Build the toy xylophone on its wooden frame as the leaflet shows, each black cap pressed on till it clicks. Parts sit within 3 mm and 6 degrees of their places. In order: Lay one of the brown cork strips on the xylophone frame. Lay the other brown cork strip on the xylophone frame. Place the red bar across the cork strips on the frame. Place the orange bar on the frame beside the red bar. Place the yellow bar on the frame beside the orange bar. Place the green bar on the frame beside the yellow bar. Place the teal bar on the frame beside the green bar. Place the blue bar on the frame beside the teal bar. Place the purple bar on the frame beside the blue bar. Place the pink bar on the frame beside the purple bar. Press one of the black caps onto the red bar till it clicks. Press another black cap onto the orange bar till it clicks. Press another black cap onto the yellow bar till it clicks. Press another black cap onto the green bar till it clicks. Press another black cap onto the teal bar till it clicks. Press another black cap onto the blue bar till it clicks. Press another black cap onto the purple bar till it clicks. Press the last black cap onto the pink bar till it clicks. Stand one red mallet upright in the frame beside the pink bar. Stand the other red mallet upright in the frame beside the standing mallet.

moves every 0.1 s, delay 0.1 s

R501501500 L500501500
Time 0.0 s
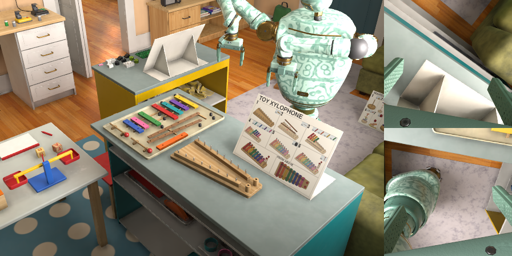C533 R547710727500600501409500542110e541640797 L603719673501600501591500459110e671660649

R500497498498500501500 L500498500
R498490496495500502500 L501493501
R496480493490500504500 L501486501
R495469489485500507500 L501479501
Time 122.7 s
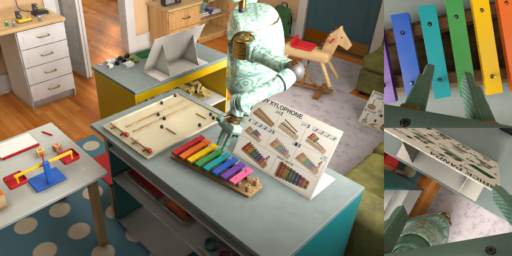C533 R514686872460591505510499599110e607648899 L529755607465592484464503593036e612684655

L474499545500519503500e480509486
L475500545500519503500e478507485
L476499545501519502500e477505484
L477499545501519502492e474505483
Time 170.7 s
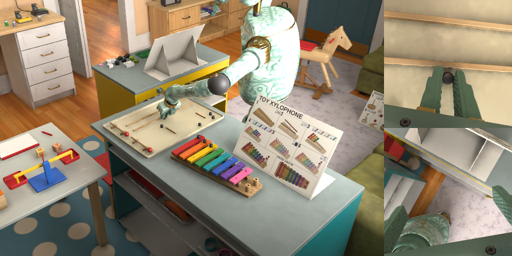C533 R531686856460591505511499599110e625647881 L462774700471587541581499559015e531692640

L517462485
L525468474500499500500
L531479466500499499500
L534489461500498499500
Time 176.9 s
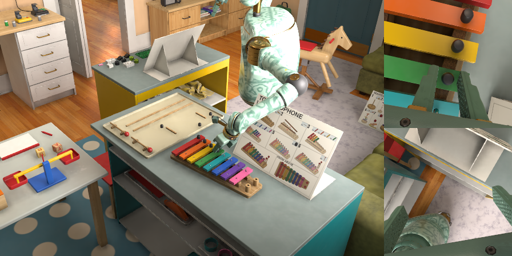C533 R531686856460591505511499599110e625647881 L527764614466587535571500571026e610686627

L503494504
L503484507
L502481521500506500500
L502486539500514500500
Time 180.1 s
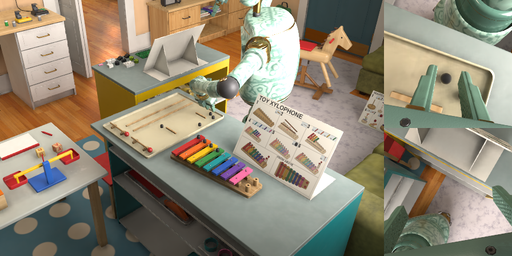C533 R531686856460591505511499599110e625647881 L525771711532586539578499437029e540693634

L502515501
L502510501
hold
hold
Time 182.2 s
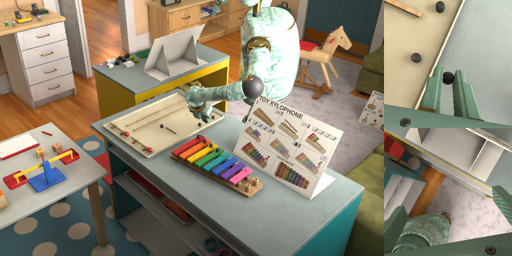C533 R531686856460591505511499599110e625647881 L518763670528586542584500446014e564686624

Re481483499 L522493456500482499500e540498497
L519493455500481499500
L515494454500481500500
L514494453499481500500
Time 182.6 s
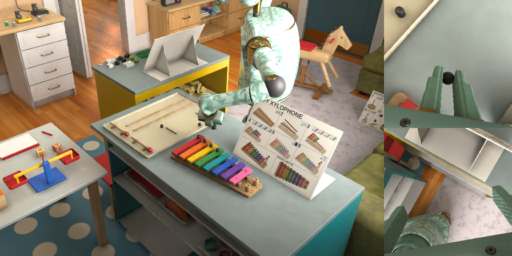C533 R531686856460591505511499599110e625647881 L526760650515586548595500470014e586685622

L513493453499481500500
L512493453500481499500e504501501
L511494452500481500500e496503499
L510494452500481500500e491503498
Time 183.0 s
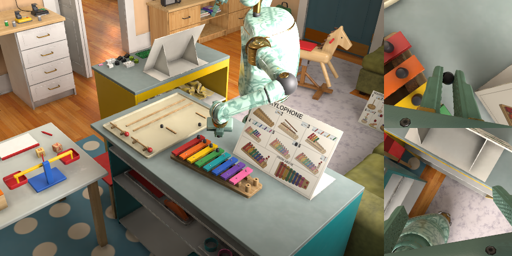C533 R531686856460591505511499599110e625648881 L530757629501586550600500498014e598683624

L511495453500482500500e487504497
L511496454500483500500
L510499462500488500500
L508503472500494499500
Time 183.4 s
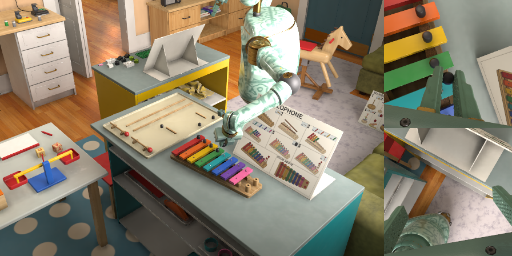C533 R531686856460591505511499599110e625647881 L534755608488586549597500523014e601683624

L505504485
hold
hold
L502501505500500500500
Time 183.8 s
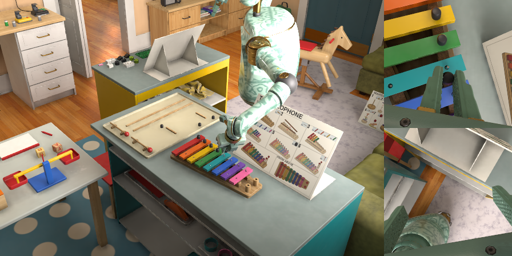C533 R531686856460591505511499599110e625647881 L535756601487586549597499526014e598683624

L502503507
L501506511
L500509513500500500500
L500510513
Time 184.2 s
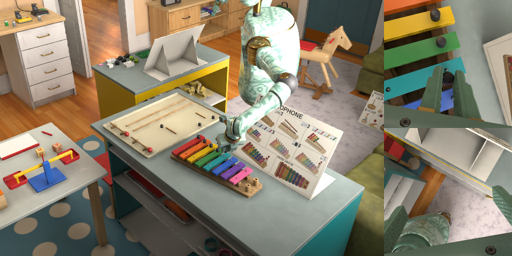C533 R531686856460591505511499599110e625647881 L535757603487587548597500526014e598683624

L501509510500500500500
L502508508
L502507506
L502507505
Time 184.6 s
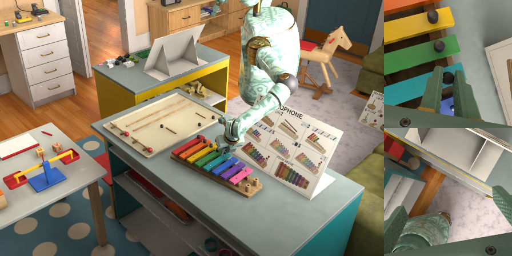C533 R531686856460591505511499599110e625647881 L534761605487587548597500526014e599684624

L502508504
L503508504
L503508504
L503507505
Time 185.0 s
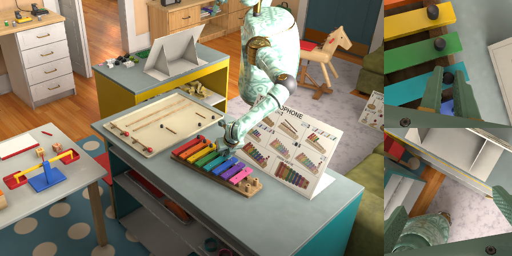C533 R531686856460591505511499599110e625647881 L534764605487587548597500526014e597684624

L502506505
L503507505500500499500
L503503505
L503500505
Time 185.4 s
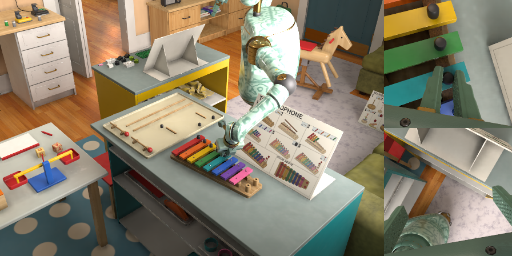C533 R531686856460591505511499599110e625647881 L534765605487587548597500526014e597685623

hold
L503499505
hold
hold
L502499505501500500512
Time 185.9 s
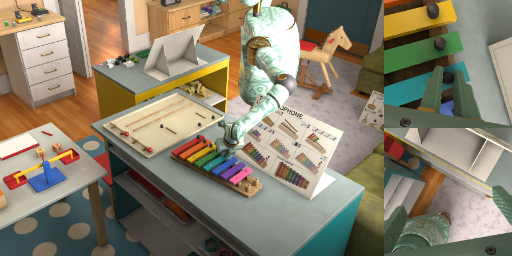C533 R531686856460591505511499599110e625647881 L534765605488587547597499526014e597684624

hold
hold
L503500504
L502494504e481506497
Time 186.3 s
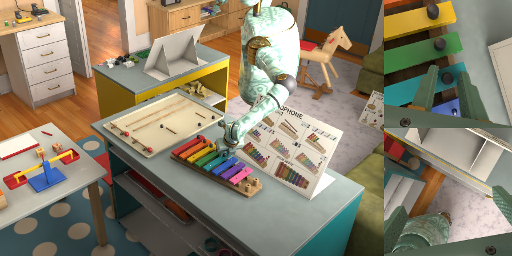C533 R531686856460591505511499599110e625647881 L534764605488587548597499526026e597684623

L501483505500500500500
L493478514
L481482527
L469488537501502500500
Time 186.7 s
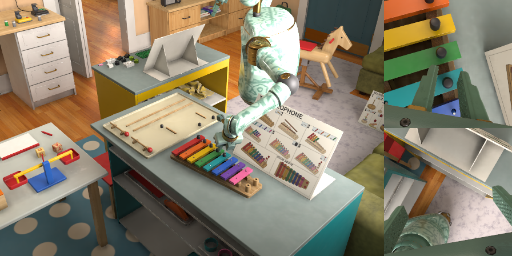C533 R531686856460591505511499599110e625647881 L532758608487587547596500526026e599684624

L464494540
L463498541501502500500
L463500541500503500500
L463501542500503500500
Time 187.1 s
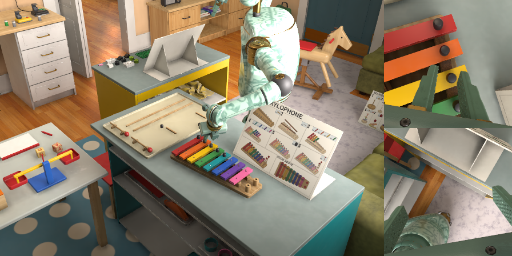C533 R531686856460591505511499599110e625647881 L516756624489587548597499523026e593684623

L464502542501503501500
L464502542501502501500
L464502541500502500500
L464501541500503500500
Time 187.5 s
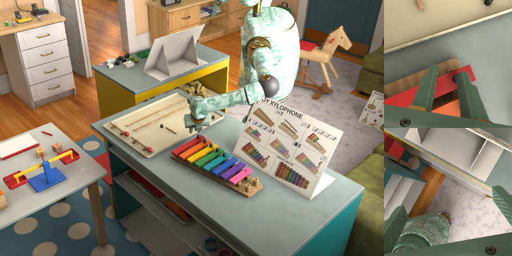C533 R531686856460591505511499599110e625647881 L500756641491587548598500519026e579685622

L464501541
L464502541500502501500e445502511
L464502541500503501500e445500515
L464502540500503501500
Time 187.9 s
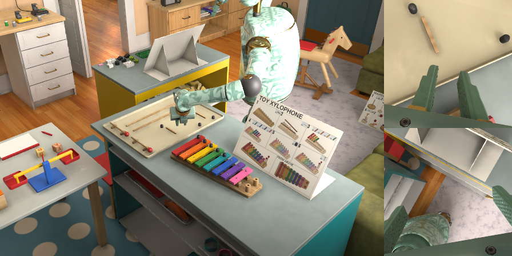C533 R531686856460591505511499599110e625647881 L484757657493587549599500515026e562685624

L464504540500502500500
L465508539500502500500
L467512538
L474516531500501501500
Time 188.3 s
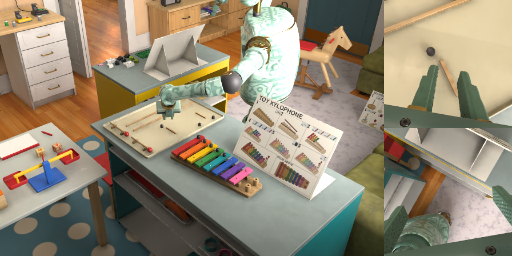C533 R531686856460591505511499599110e625647881 L468760673495587549599499511026e542685632

L484518520
L494515510
L500508503
hold
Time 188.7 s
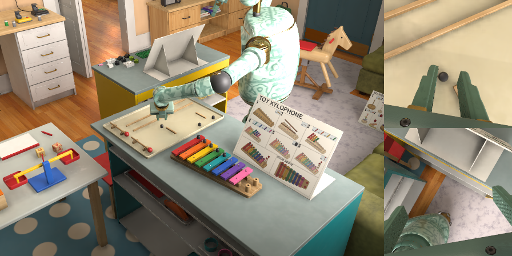C533 R531686856460591505511499599110e625647881 L461766681495587550599500511026e532689639

L503500501
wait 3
L503500500
hold
hold
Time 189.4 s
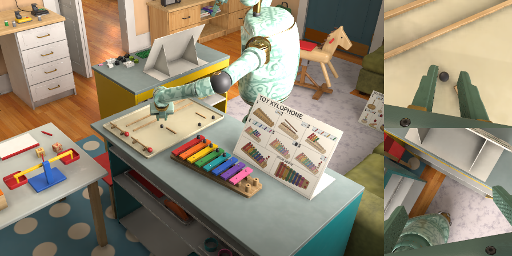C533 R531686856460591505511499599110e625647881 L461767680494587550599500511026e532689639

hold
L502505502
L502512503499500499500
L502517504
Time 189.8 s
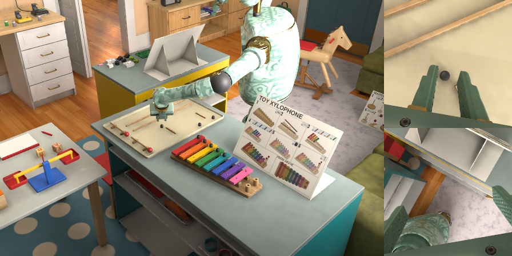C533 R531686856460591505511499599110e625647881 L461767680494587550599500511026e532689639

L502519503500500499500
L503516502
L503512502
L503506502
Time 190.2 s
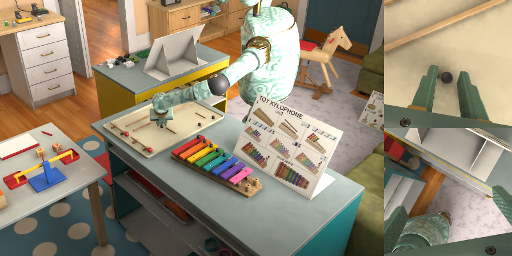C533 R531686856460591505511499599110e625647881 L461775681496586550599499511026e530693641

hold
hold
L503499501499500500474
hold
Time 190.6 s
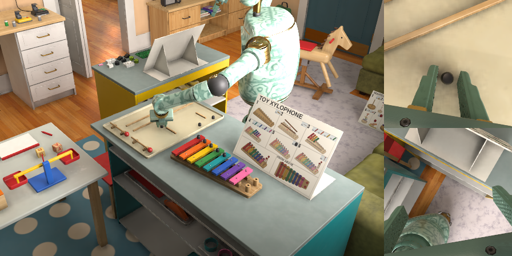C533 R531686856460591505511499599110e625647881 L461776681496587550599499511021e529694642

L503500502
hold
L503498502
L503488502
L505477500
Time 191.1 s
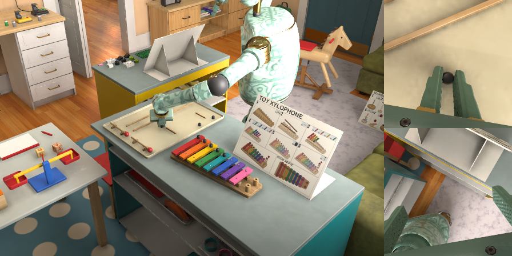C533 R531686856460591505511499599110e625647881 L461776681495587550599499511015e529694642

L510466494e506487493
L517462486500499500500e514485487
L526468477500497500500
L534478469500496499500
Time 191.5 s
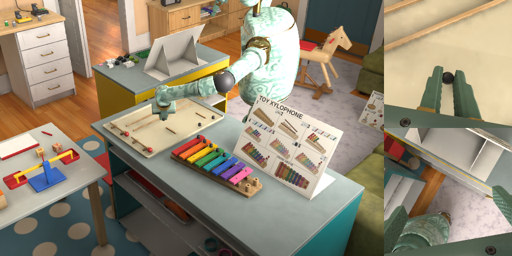C533 R531686856460592505511499599110e625647881 L465762676494587550599500512015e535687636

L538488465500495499500
L539493464500494499500
L539496463500494499500
L540497463500495499500
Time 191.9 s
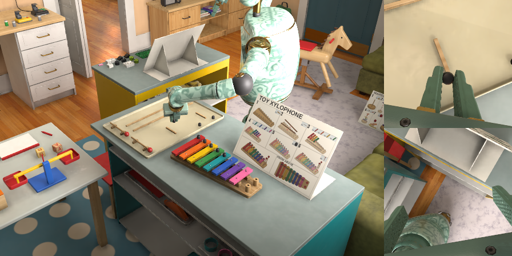C533 R531686856460591505511499599110e625647881 L479757661490587549598500520015e553685627

L540498463500495499500
L540499463500494499500
L540499463500494499500
L539498463500495499500
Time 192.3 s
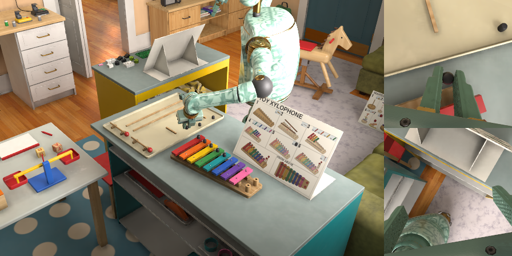C533 R531686856460591505511499599110e625647881 L495756644486587548596500529015e573685622

L539498464500495499500
L539498464500494500500e519503500
L539499464500494500500e517504502
L539499464500494500500
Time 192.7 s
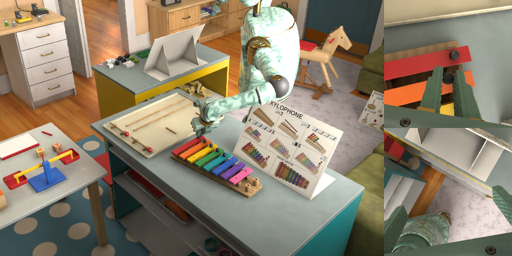C533 R531686856460591505511499599110e625647881 L510754628481586547593500537015e590685622

L539499464500494499500
L538498464500495499500
L538498465500495499500
L538499466501494500500e493501498
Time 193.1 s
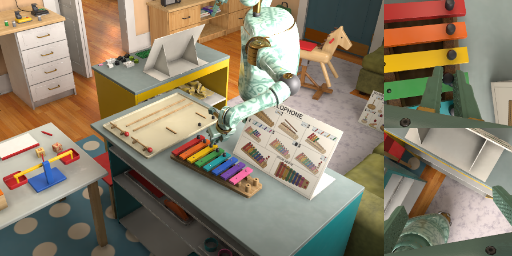C533 R531686856460591505511499599110e625647881 L525754611478587545590500544015e601684625

L537501467501495500500e490504498
L535502469500497500500e483505495
L528504477500498499500
L520506486
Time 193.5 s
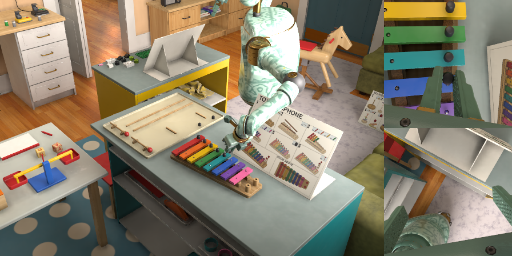C533 R531686856460591505511499599110e625647881 L540754596475586544587500550015e606684626

L510505495
hold
hold
L502501505
hold
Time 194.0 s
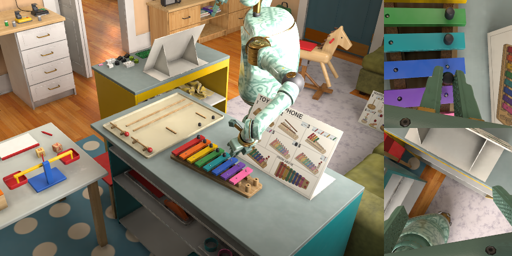C533 R531686856460591505511499599110e625647881 L543755593475587543587500550015e605684626

hold
L502501505
L502501506
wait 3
L500504507
L498507510
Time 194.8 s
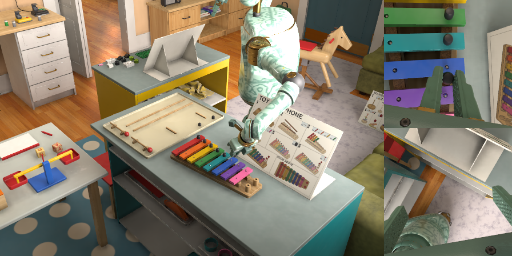C533 R531686856460591505511499599110e625647881 L543755593475587543587500550015e605684626

L497510512500500500500
L498511512
L500510510
L500508508
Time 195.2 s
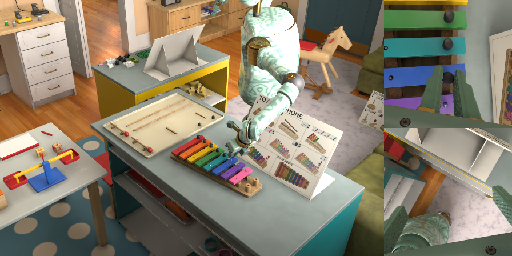C533 R531686856460591505511499599110e625647881 L541759596476587543587500550015e605685626

L501508506
L502507505
L503507505
L503509505
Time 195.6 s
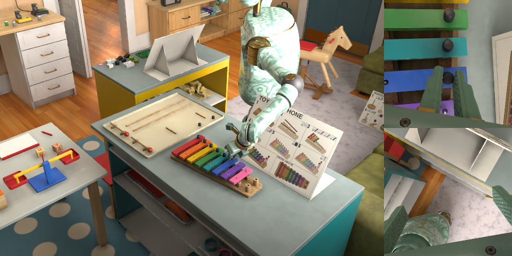C533 R531686856460591505511499599110e625647881 L541762597475587543587500550015e605686626

L502509505
L502508505
L502508505
L503509505
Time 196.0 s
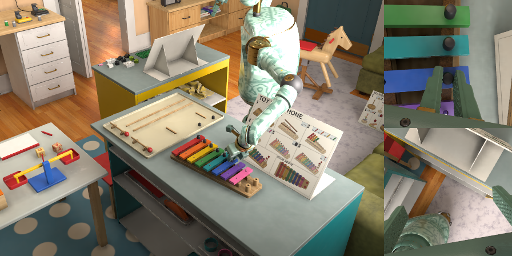C533 R531686856460591505511499599110e625647881 L541764597475587543587500550015e604686625

L502506505
L502502505
hold
hold
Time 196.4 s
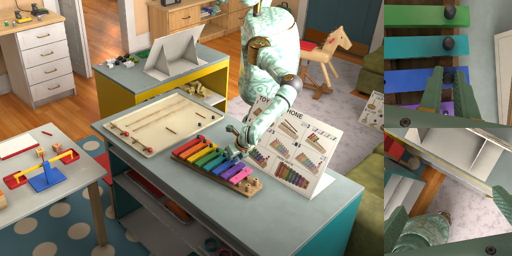C533 R531686856460592505511499599110e625647881 L541764597476587543587500550015e604686625

hold
hold
L502501505
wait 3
L502501505501500500511
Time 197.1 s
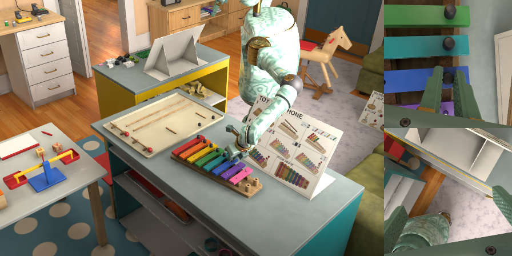C533 R531686856460591505511499599110e625647881 L541764597475587543587500550015e604686625

hold
L502500505
L502491507500500500500
L502482511500501500500
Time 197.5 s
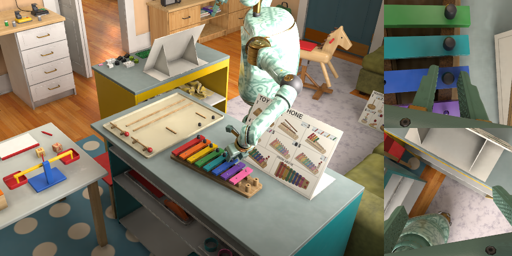C533 R531686856460591505511499599110e625647881 L541764596476587543587500550026e604686625

L500481526500507500500
L497487542500516500500
L496493551500523500500e483499494
L496497552501527500500e477502492
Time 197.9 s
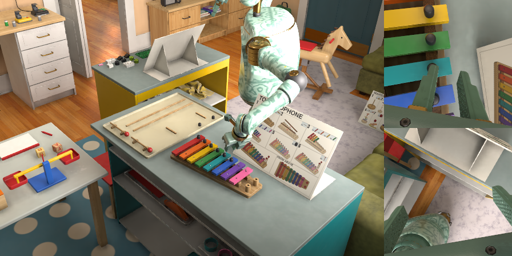C533 R531686856460591505511499599110e625647881 L540757608482587545593500536026e608682627

L496498551501529500500e473501491
L495500551501530500503e466501489
L492501550501530500500e460502488
L488502548501529500500e454503488
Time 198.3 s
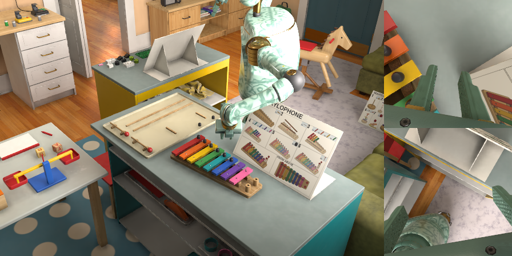C533 R531686856460591505511499599110e625647881 L537756628502587549600500495029e605681626

L485503545500529500500e449505489
L482504543500529499500e443507491
L477505540501529499500
L474507538501529500500
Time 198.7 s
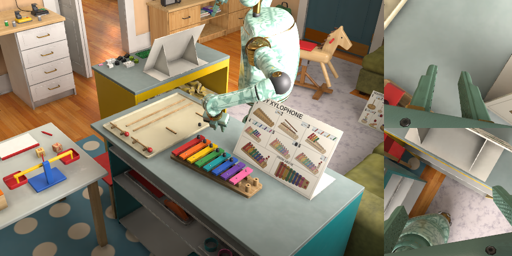C533 R531686856460591505511499599110e625648881 L530758646523587544589500454029e591681622

L476507539500528500500
L482508543500527500500
L489507549500520500500e449508508
L497506553500510500500e462506509
